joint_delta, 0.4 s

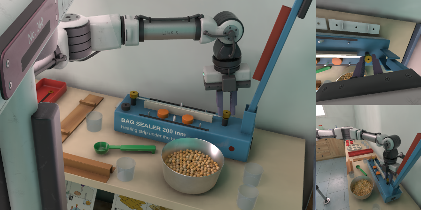R joints 11 89 87 69 -90 -85 -84, 674 -485 115, -2 -14 -99, 6 -99 14, 21. Torso joints 610. Base. Camera -300 -310 710, 85 0 -52, 4 -100 7

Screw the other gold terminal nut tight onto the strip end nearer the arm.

R496492502506506508999489 T506 B500500500
